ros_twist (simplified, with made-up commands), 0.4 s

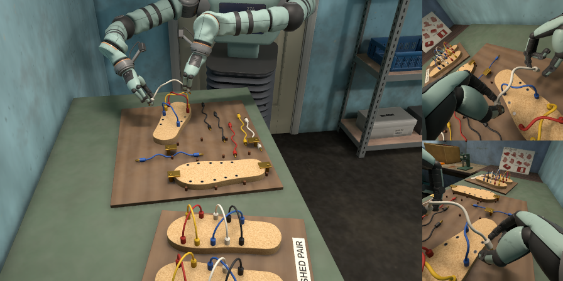R 648 -234 104, -18 56 -81, 97 24 -6, 14, tips 13 21 104, 13 58 105, 5 36 62. L 619 -122 139, -15 -26 -95, -99 0 15, 1, tips 13 -29 104, 13 -48 105, 6 -38 53. Base. Camera 1622 146 632, -82 -15 -56, -18 98 0

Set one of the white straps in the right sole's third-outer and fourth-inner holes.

right_twist: {linear: {x: 0.002, y: 0.001, z: 0.007}, angular: {x: -0.49, y: -0.22, z: 0.08}}
right_gripper: {position: 0.015}
right_thumb: {thumb_x: 0.000, thumb_y: 0.000, thumb_z: 0.000}
right_index: {index_x: 0.000, index_y: 0.000, index_z: 0.000}
right_middle: {middle_x: 0.000, middle_y: 0.000, middle_z: 0.000}
left_twist: {linear: {x: 0.000, y: 0.000, z: 0.000}, angular: {x: 0.00, y: 0.00, z: 0.00}}
left_gripper: {position: 0.001}
left_thumb: {thumb_x: 0.000, thumb_y: 0.000, thumb_z: 0.000}
left_index: {index_x: 0.000, index_y: 0.000, index_z: 0.000}
left_middle: {middle_x: 0.000, middle_y: 0.000, middle_z: 0.000}
cmd_vel: {linear: {x: 0.000, y: 0.000}, angular: {z: 0.000}}
